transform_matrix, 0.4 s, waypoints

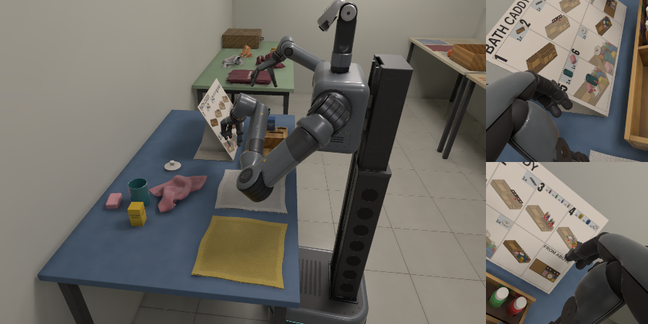R 372 -479 264, 0 0 -100, 100 0 0, 96, tips 17 -13 122, 29 106 123, 6 107 125, -18 107 121. L 437 -58 154, 0 0 -100, -73 68 0, 62, tips 17 -8 123, 27 -86 125, 6 -86 124, -13 -40 67. Base. Camera 145 1130 789, 18 -83 -52, -98 -20 -1
right matrix: 0.000 1.000 0.000 0.372 1.000 0.000 0.001 -0.479 0.001 0.000 -1.000 0.264; gripper: 0.096; thumb: 0.017 -0.013 0.122; index: 0.029 0.106 0.123; middle: 0.006 0.107 0.125; ring: -0.018 0.107 0.121
left matrix: -0.681 -0.732 -0.002 0.437 -0.732 0.681 0.002 -0.058 -0.001 0.003 -1.000 0.154; gripper: 0.062; thumb: 0.017 -0.008 0.123; index: 0.027 -0.086 0.125; middle: 0.006 -0.086 0.124; ring: -0.013 -0.040 0.067
base: 0.000 0.000 0.000

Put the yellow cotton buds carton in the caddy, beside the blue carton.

right matrix: 0.000 1.000 0.000 0.372 1.000 0.000 0.000 -0.479 0.000 0.000 -1.000 0.264
left matrix: -0.408 -0.913 -0.003 0.502 -0.913 0.408 0.000 0.078 0.001 0.003 -1.000 0.154; index: 0.027 -0.085 0.125; middle: 0.006 -0.085 0.124
base: 0.000 0.000 0.001
